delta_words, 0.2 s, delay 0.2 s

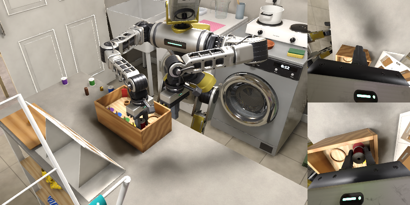R -85 750 858, 0 100 0, -69 0 -72, 31. L 50 650 793, 0 100 0, -69 0 -72, 0. Base. Camera 852, -3 59 80, 100 5 0

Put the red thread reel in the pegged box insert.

R down 6 close 6 B500500500
